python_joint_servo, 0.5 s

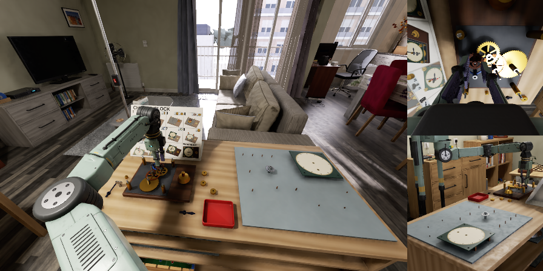R joints -49 90 81 77 -88 -98 77, 820 114 90, 0 0 -100, -97 26 0, 24. Torso joints 587. Base. Camera 244 -14 605, 82 -13 -56, -16 -99 0
arm.servo_j([-0.855, 1.579, 1.420, 1.342, -1.543, -1.719, 1.350])
arm.gripper.move(0.024)
torso.move(0.587)
base.move(0.000, 0.000, 0.000)

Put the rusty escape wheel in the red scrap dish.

arm.servo_j([-0.859, 1.564, 1.445, 1.348, -1.534, -1.691, 1.348])
torso.move(0.588)
